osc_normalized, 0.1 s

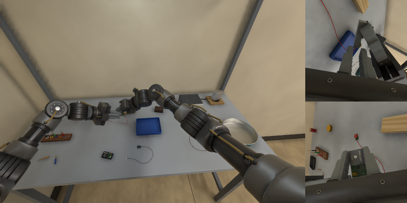R 716 86 103, 36 68 -64, 35 -74 -58, 29. L 665 94 117, 35 -73 -58, 37 -46 80, 14. Camera 134 -13 647, 75 -13 -65, -16 -99 0

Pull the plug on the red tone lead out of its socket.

[0.000, 0.000, 0.000, 0.000, 0.000, 0.000, 0.99, -0.017, -0.017, 0.001, 0.000, 0.000, 0.000, 0.74]
